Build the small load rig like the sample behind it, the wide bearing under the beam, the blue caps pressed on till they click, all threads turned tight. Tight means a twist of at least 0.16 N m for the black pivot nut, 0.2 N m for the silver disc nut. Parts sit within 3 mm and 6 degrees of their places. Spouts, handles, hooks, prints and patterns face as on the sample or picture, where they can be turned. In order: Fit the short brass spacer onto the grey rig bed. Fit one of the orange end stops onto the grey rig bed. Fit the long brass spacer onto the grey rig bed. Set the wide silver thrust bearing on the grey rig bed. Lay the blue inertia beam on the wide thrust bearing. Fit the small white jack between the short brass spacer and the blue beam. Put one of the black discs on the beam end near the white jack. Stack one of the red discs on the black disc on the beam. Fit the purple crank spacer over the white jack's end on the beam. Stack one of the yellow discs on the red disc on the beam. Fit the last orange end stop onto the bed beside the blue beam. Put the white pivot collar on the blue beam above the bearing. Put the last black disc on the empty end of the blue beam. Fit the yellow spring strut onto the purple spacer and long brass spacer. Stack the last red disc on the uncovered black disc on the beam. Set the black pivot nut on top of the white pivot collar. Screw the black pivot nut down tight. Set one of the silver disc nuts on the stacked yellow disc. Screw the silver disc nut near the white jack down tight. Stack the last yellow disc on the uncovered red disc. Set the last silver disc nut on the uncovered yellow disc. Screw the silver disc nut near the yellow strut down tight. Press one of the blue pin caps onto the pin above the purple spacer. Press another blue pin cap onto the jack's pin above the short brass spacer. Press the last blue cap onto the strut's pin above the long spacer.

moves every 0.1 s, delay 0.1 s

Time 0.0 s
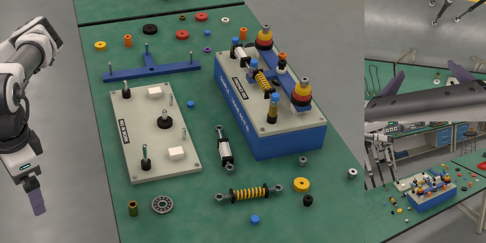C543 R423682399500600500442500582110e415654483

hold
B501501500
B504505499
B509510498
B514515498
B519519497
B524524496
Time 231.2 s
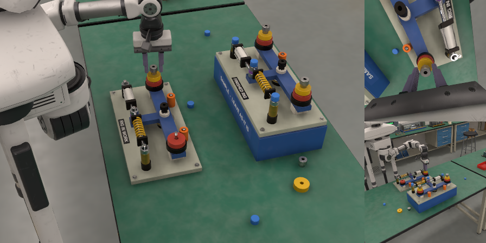C543 R473731559499600500402499480033e385683546

R500500500500441500500
R500500500500440500500
R500500500500440500500e499491498
R500500500500441500500
R500500500500441500500
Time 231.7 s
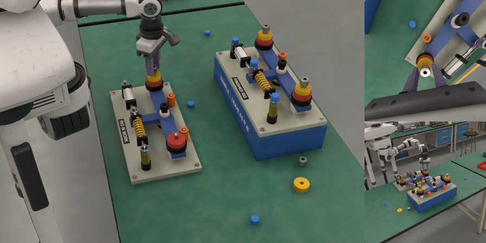C543 R473731559499600500467500406033e385677545

R500500500500440500500
R500500500500440500500
R500500500500441500500
R501500500500441500500
R500500500501440500500e502488497
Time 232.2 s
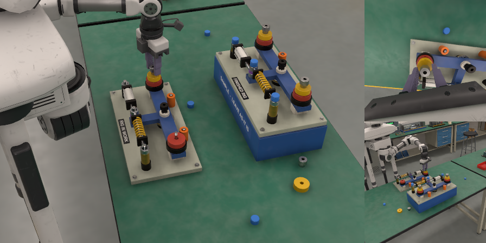C543 R473731559499600500564500423033e385670544

R500500500501440500500
R500500500500441500500
R500500500500441500500e501486496
R500499500500440500500e500499500
R500500500500440500500
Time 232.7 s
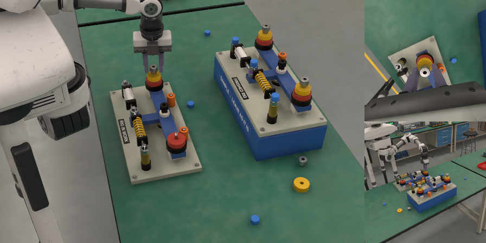C543 R473732559499600500599501517033e386663542

R500500500500441500500e500497499
R500500500500441500500e500502500
R500500500500444500467
R500500500500463500500e500498499
R500499500500484500500
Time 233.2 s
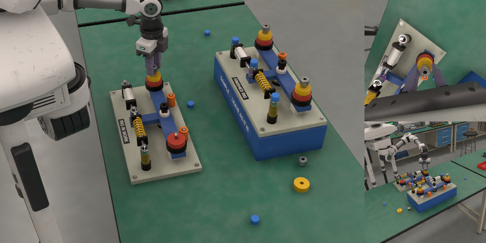C543 R473732559499600500539500592033e386663542

hold
R500500500
hold
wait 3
R500500500500522500500
R500500500500545500500
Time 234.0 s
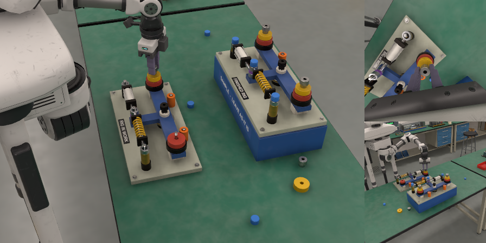C543 R473731559499600500534500594023e386663542

R500500500500557500500
R500500500500558500500
R500500500500558500500
R500500501500558500500
R501500501500558500500
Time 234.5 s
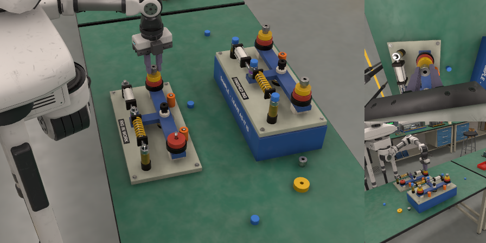C543 R473731559499600500595501533023e385669543

R501500501500558500500
R501500501500558500500
R500500500500558500500
R500500500500558500500e499515503
R500500500500558500500
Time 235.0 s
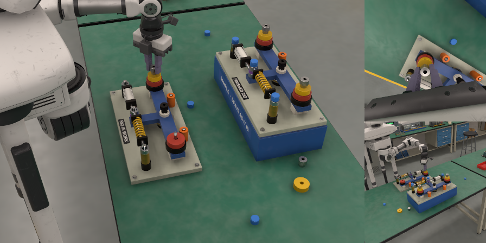C543 R473731559499600500578501437023e385676545

R500500500500558500500
R500500500500558500500
R500500500500558500500
R500500500500558500500
R500500500500559500500
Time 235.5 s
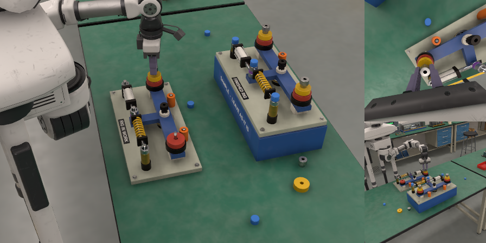C543 R473732559499600500488500401023e385682546

R500500499500558500500
R500500499500558500500
R500500499500558500500e500500500
R500500499500558500500e500492499
R500500499500558500500
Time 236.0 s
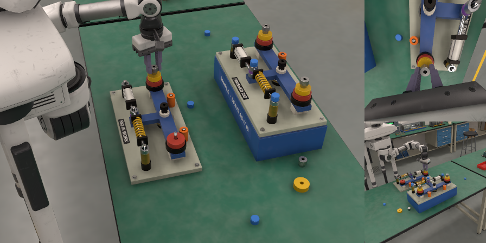C543 R473732559500600500410500457023e385685547

R500500499500558500500
R500500499500559500500
R500500499500558500500
R499500499500554500510
R499500499500536500500
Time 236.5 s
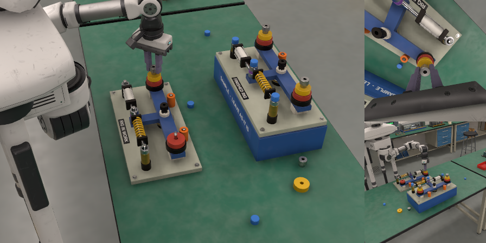C543 R473732559500600500416500554023e386687547

R499500499500512500500
R500500499500482500500
R500500500500458500500
R500500500500445500500
R500500500500443500500
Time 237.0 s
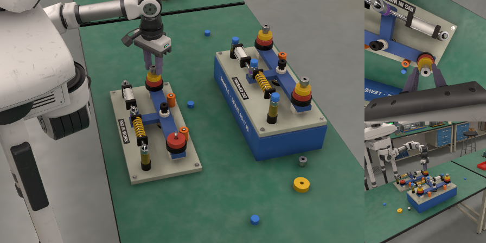C543 R473732559500600500418500558033e385687547

R500500500500443500500
R500500500500443500500
R500500500500443500500
R500500500500443500500
R500500500500443500500
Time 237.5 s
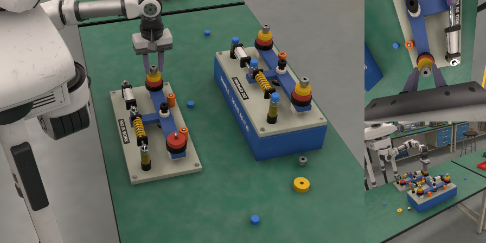C543 R473732559499600501407500463033e385681546

R500500500500443500500e501493499
R500500500500443500500
R500500500500443500500
R500500500500443500500
R500500500500443500500
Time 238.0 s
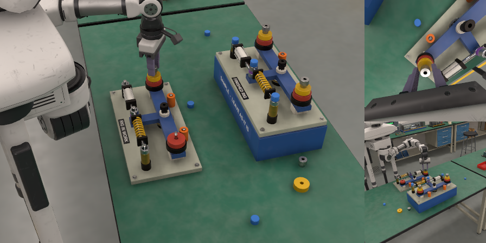C543 R473732559499600500480500402033e385677545

R500500500500443500500
R501500500501443500500
R500500500501443500500
R500500500500443500500
R500500500500443499500
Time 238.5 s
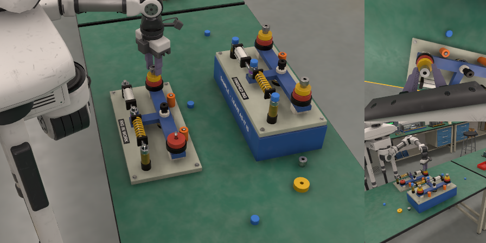C543 R473732559499600500572501430033e385669544

R500500500500443500500e500487496
R500500499500444500500
R500499500500444500500e501496499
R500499500500443500500e500503501
R500500500500443500500
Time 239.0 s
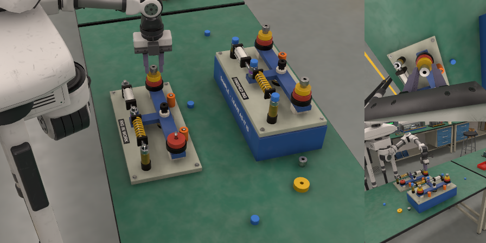C543 R473732559499600500598501521033e386663542

R501501500500443500500
R500500500500447500467e502491497
R500500500500464500500e500500500
hold
R500500500500497500500
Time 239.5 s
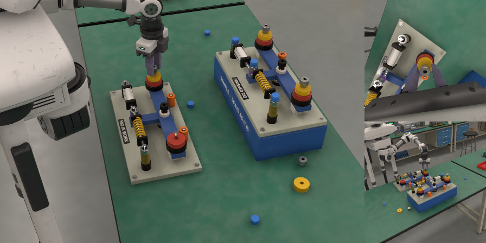C543 R473732559500600500545500589026e386661541

hold
hold
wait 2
R500500500500522500500
R500500500500544500500
R500500500500556500500
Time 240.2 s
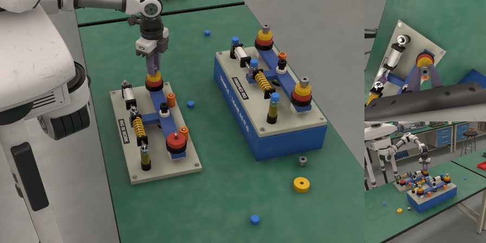C543 R473732559500600500559500581022e386662542

R500500501500557500500
R501500501500557500500
R500500501500557500500
R500500501500557500500e499517504
R500500501500557500500
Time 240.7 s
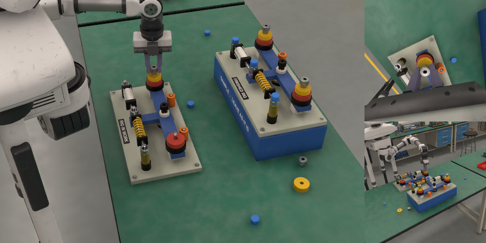C543 R473732559499600500600501495022e385670544

R500500501500557500500
R500500501500557500500
R500500501500557500500
R501500500500557500500
R501500500500557500500
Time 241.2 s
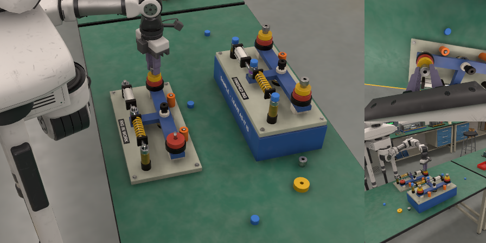C543 R473732559499600500551501414022e385677545

R501500500500557500500
R500500500500557500500
R500500500500557500500
R500500499500557500500
R500500499500557500500
